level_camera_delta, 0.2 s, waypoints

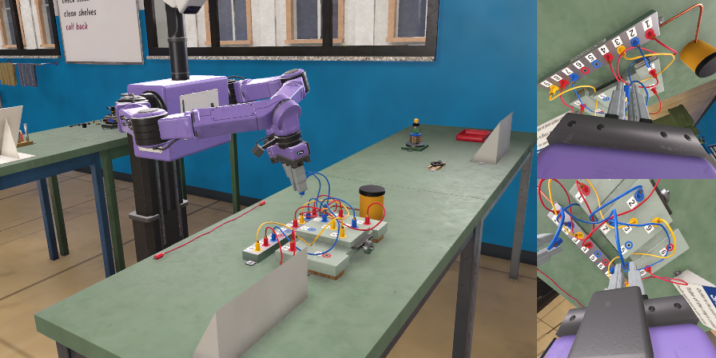R 70 409 1292, 20 98 9, 45 -1 -89, 12. L 71 438 1442, 35 92 -18, 90 -27 34, 12. Base. Camera 605, -1 29 96, 100 3 0

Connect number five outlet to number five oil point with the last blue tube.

R513525501506501486488 L469531471484486506488 B500500500
